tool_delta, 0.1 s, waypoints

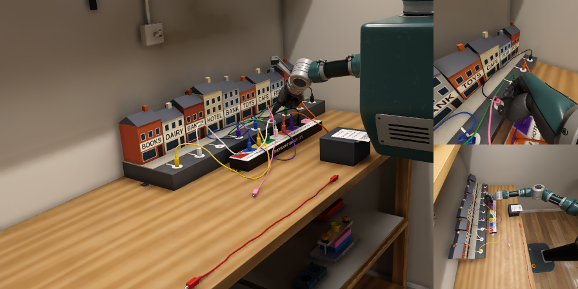R 170 452 1667, -54 80 25, 41 -1 91, 11, tips 15 28 124, 15 65 125, 7 43 74, -10 40 66, -21 40 59. Base. Camera 550, -3 32 95, 100 8 0

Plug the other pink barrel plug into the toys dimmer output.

R511482471512501487492t501509498i501492498m500500499r500500499l500500499 B500500500
